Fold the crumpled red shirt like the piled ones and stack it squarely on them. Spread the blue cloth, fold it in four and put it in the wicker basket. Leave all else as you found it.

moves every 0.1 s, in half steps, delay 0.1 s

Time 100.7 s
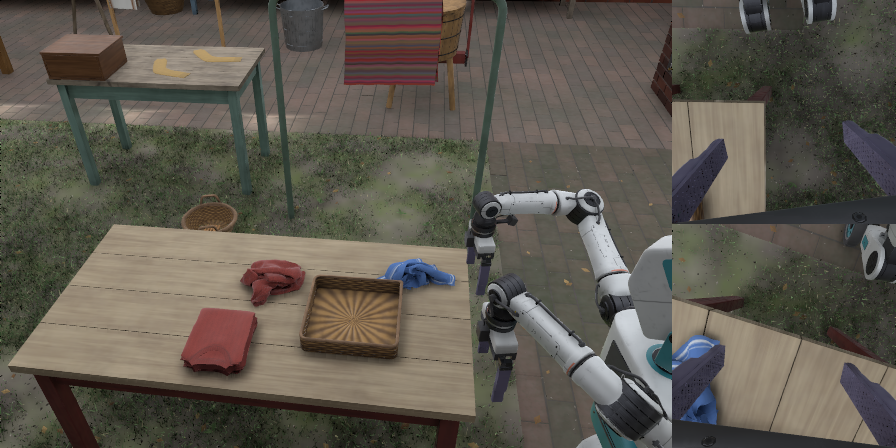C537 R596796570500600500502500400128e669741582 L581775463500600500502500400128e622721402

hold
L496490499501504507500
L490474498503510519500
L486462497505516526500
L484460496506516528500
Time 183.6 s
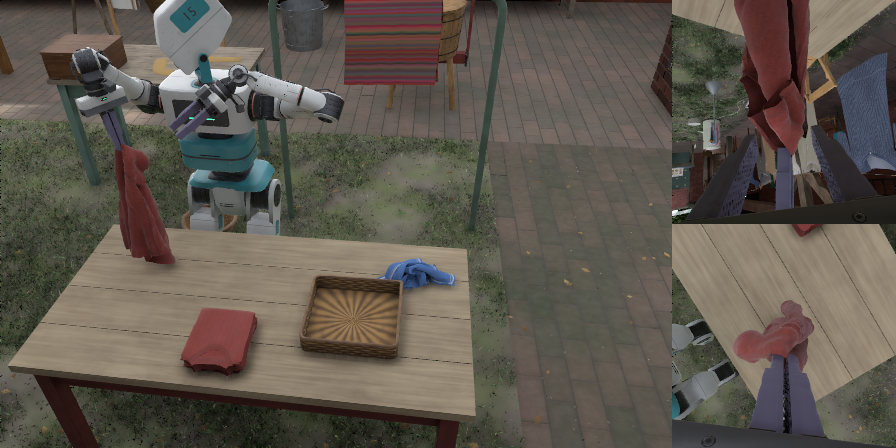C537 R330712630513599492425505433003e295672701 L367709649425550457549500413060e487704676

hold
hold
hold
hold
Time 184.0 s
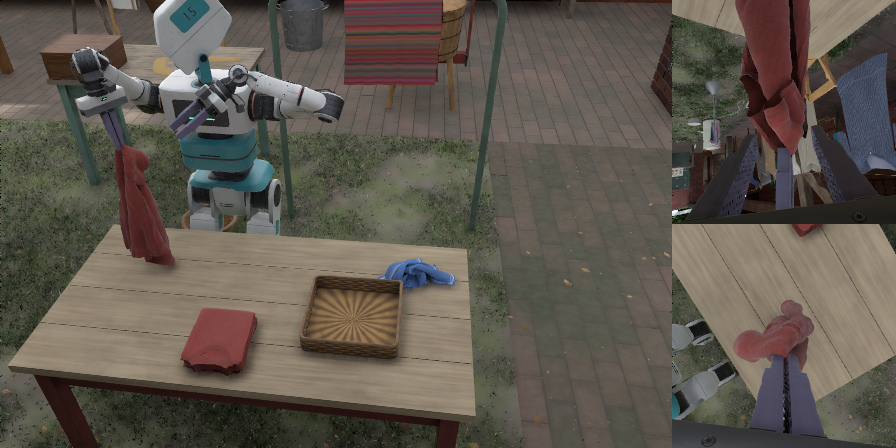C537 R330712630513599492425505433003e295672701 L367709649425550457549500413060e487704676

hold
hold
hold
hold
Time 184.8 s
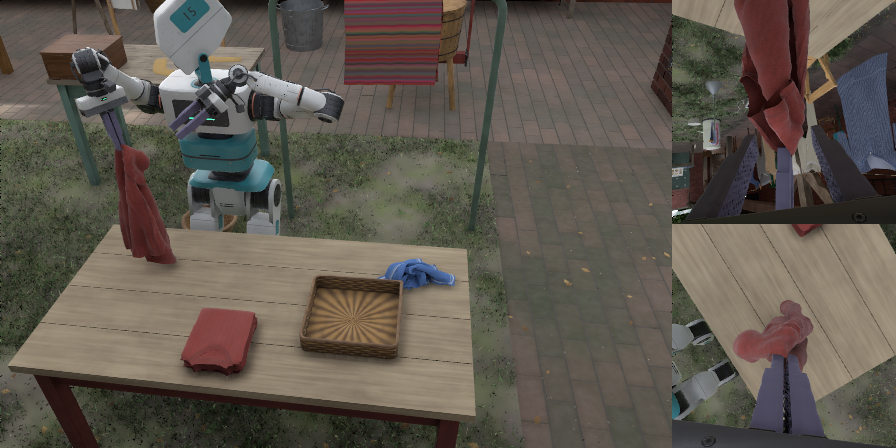C537 R330712630513599492425505433003e295672701 L367709649425550457549500413060e487704676

hold
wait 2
L489500500500496500500
L478500500501490498497
L468500500503486499500
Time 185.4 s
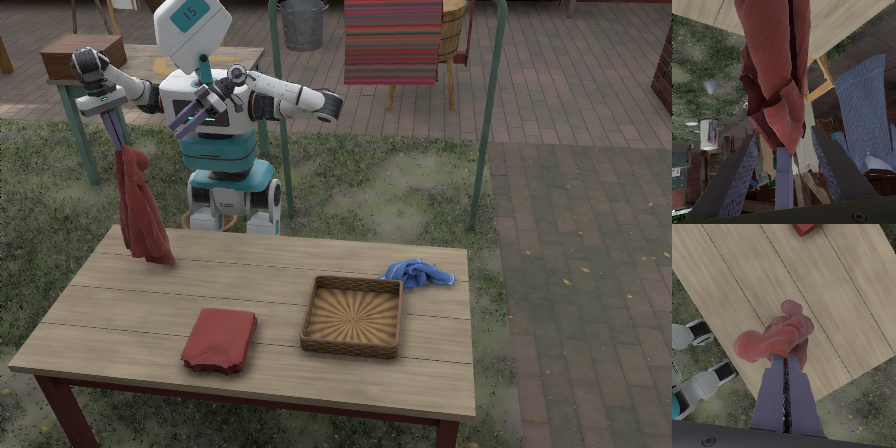C537 R330712630513599492425505433003e295672701 L364709649427550454554500416059e484701674

L460502497503484499500
L457502494501480498500
L455502493501478498496e431448483
L452504491501478498500e425448487
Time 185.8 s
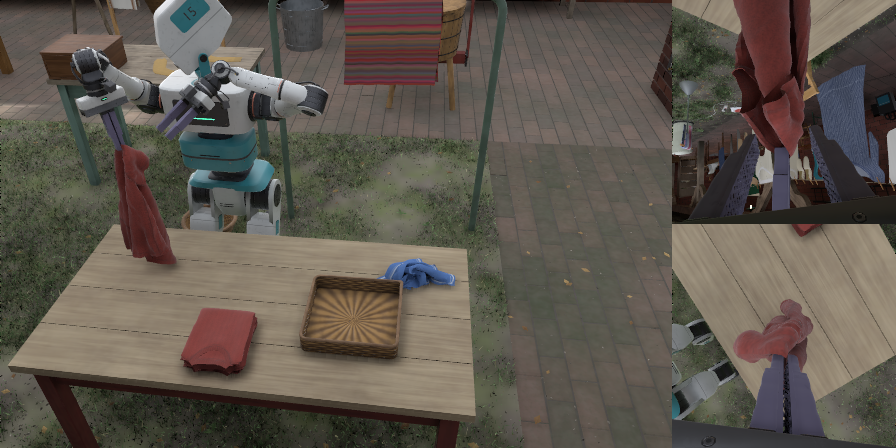C537 R330712630513599492425505433003e295672701 L354710648436552444566500425053e471692669

L452504490501476498497
L456506487503476497500
L458508485503478497500
L463514479501484498500
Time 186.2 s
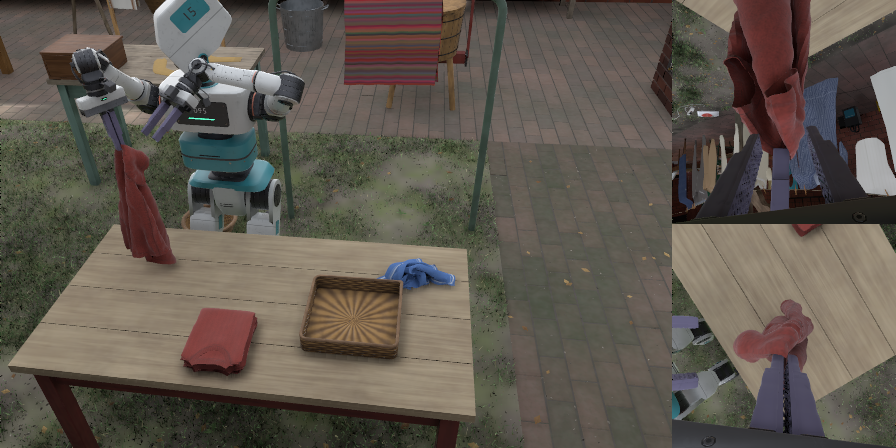C537 R330712630513599492425505433003e295672701 L345711645446554435577500436050e453682667

L466520471500490500500
L473526465499494502500
L477530465499496502500
L482526469
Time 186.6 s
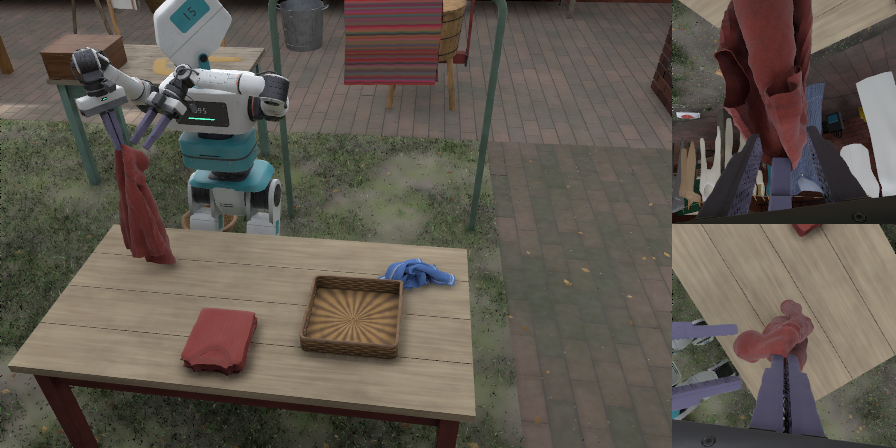C537 R330712630513599492425505433003e295672701 L339717638450554432581500441050e445684665

L486520475500498500500
L494510487
L500504496
hold
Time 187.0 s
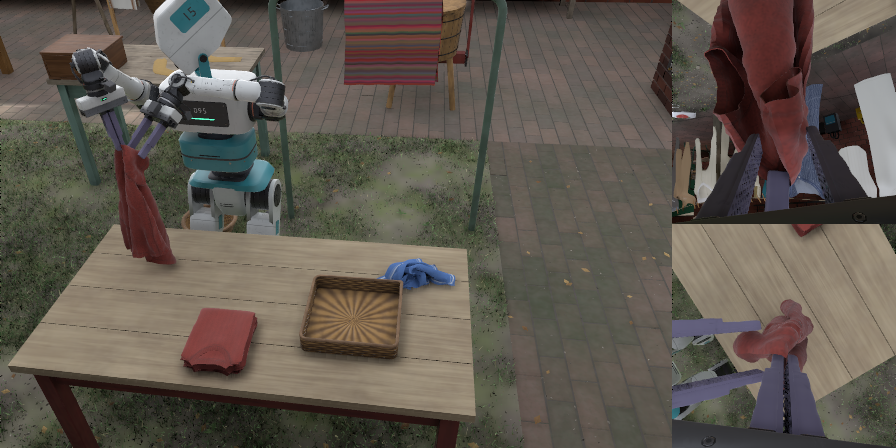C537 R330712630513599492425505433003e295672701 L337719634451554432581500442050e443686663

L500500500500500500470
hold
hold
hold
hold
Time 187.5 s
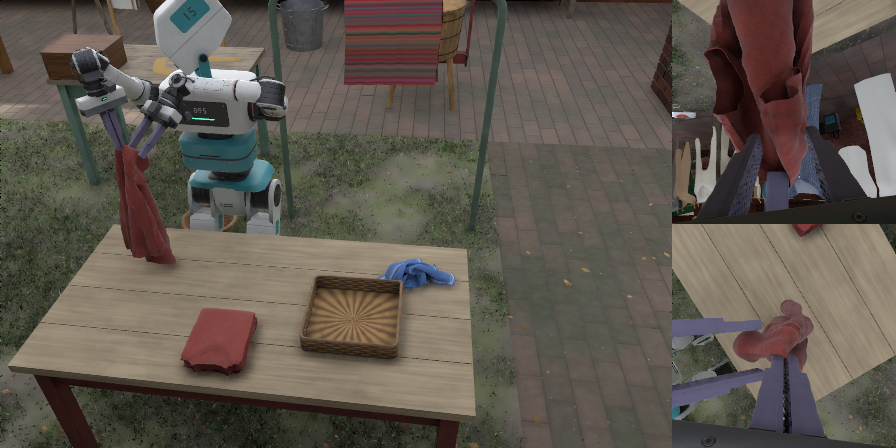C537 R330712630513599492425505433003e295672701 L337719634451554432581500442020e443686663

hold
L500500500500500500490
L500500500500500500490
L500500500500500500495
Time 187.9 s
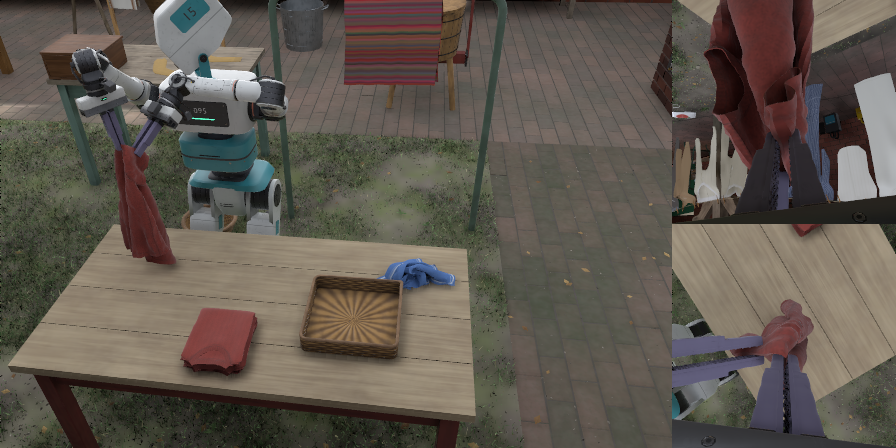C537 R330712630513599492425505433003e295672701 L337719634451554432581500442009e443686663

L500500500500500500495
hold
hold
hold
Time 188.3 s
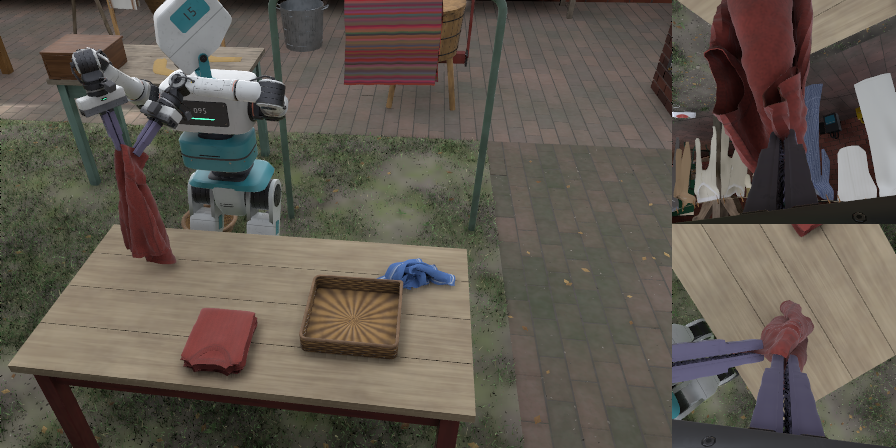C537 R330712630513599492426505433003e295672701 L337719634451554432581500442003e443686663

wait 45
R500500500500500500522
hold
hold
hold
hold
hold
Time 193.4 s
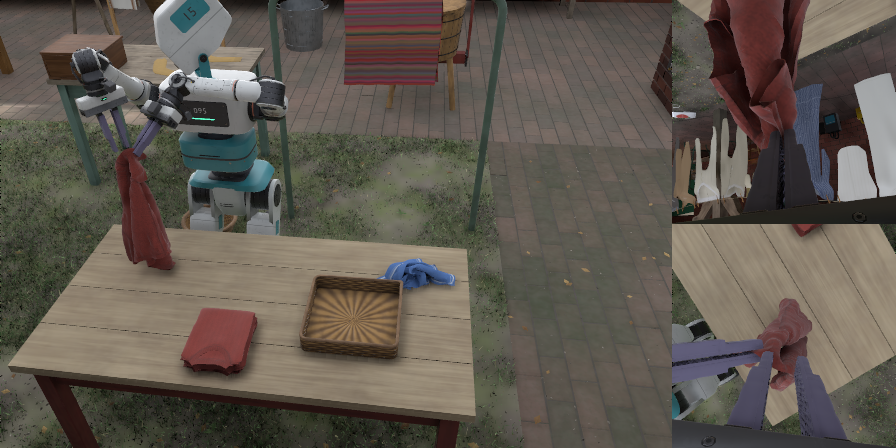C537 R330712630513599492425505433025e295672701 L337719634451554432581500442003e443686663

R491498501498494499504 L502498501
R478492500496482500500 L506494502501504498500e511494504
R468486500492472499505 L508490501503506497500
R465488501490466498500 L511488500503506497500
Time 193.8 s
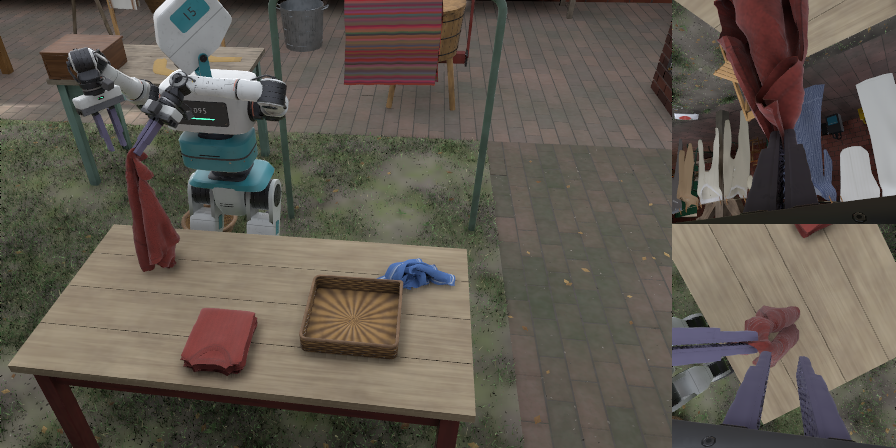C537 R326710630515598490434502425034e291672702 L338718635450556434580500440003e445685664

R462492502490464498506 L513488501503506497500
R461492501488462497500 L515488500505508498500
R462494502488460497506 L518486499505508498500
R466496504488458497500e467510513 L522486500504508495500
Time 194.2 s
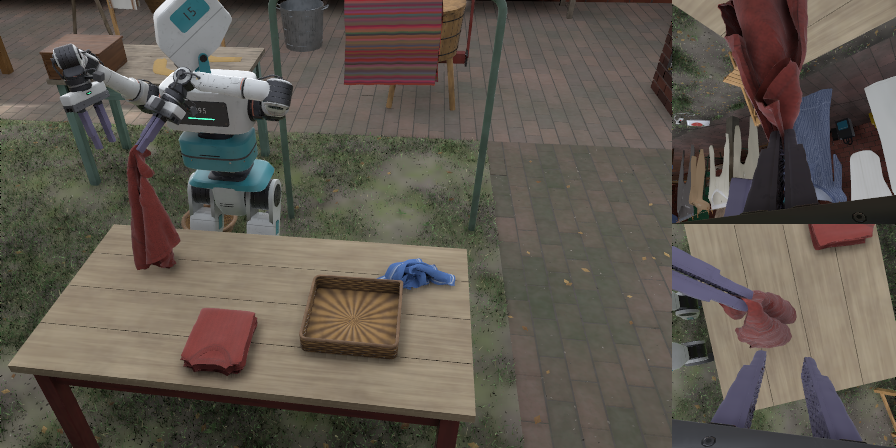C537 R316709631521597486463495407046e283675705 L342715635447559439576500435003e450686664

R470498505486454499505e465510516 L523486501505508493500
R476498506481450499500e460514519 L526484500507510494500
R479508509477446499500e448520527 L529482499507514494500
R482520512468442500500e431530539 L536482497506518491500
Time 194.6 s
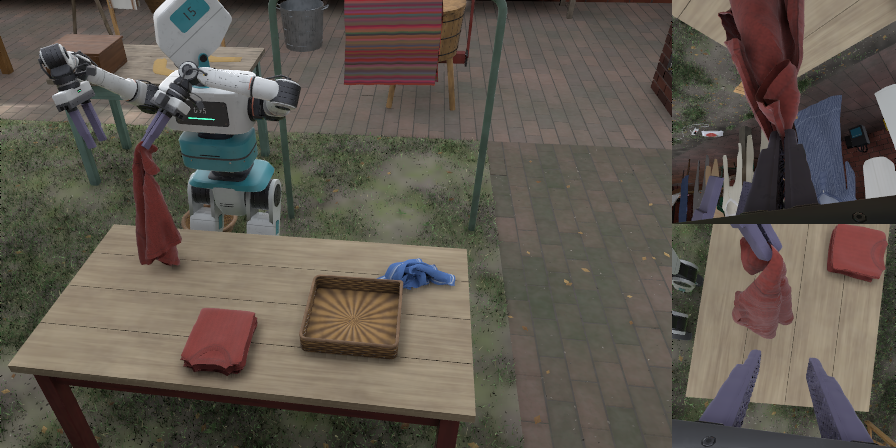C537 R311710632528594480501479402051e274678710 L348712634445565447569500428003e456687665

R485534516461436500504e420544550 L540482497507520488500
R486548520459434501500 L544478498509522488500
R487560523459434501500 L549478496509524488500
R488568523459434501500 L554478494507524488500
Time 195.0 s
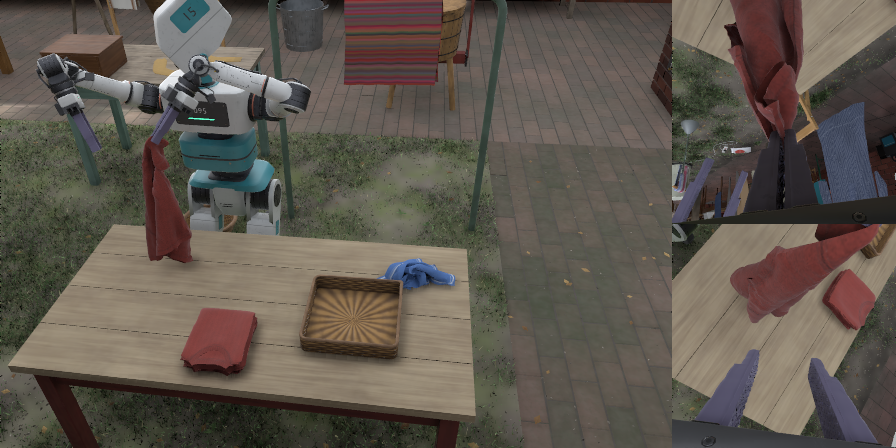C537 R308721637541586468546451426055e256690721 L359707633443573461556499417003e463691666

R490574524459432501503 L555480492507522488500
R492578525458432503500e454574546 L552480493507522488500e513502505
R494576521458434503500e465564540 L551482492507522488500e507498505
R496572516458434503500e475558529 L549484496507522488500e500496500
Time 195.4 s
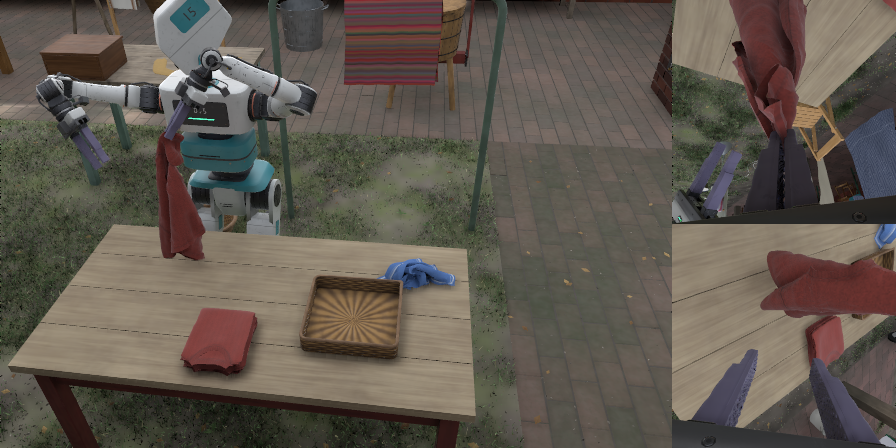C537 R307738642556575466572435476058e245707731 L370703632445579475541500409003e467692667

R502568512455440506500 L545486494507520488500
R512564509449450508500 L541488495504518491500
R522560509445456508503 L538490498501516492500
R531558508445460508500 L538488498501514492500
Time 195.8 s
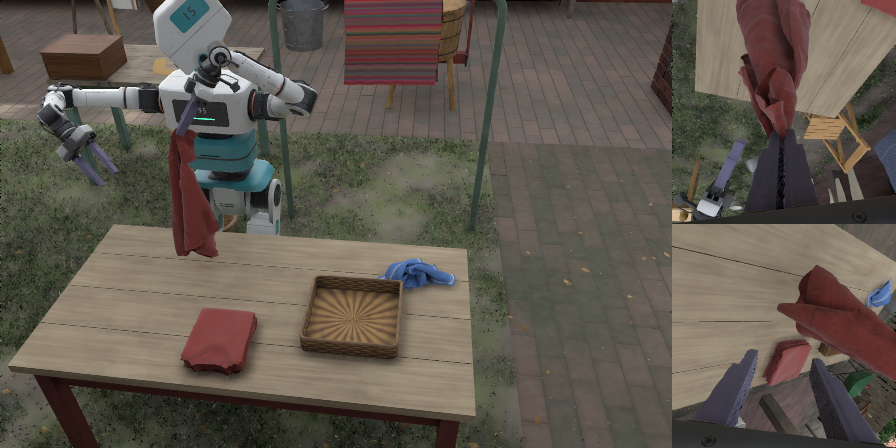C537 R310752644566565462575441529059e241718739 L379700631448584485528500404003e467692666

R541556506446462506500 L536488497502512490500
R548556504448462507500 L531492497502514490500
R553554506449462508500 L529494497501514492500
R558552506452464507500 L529494497500512494500
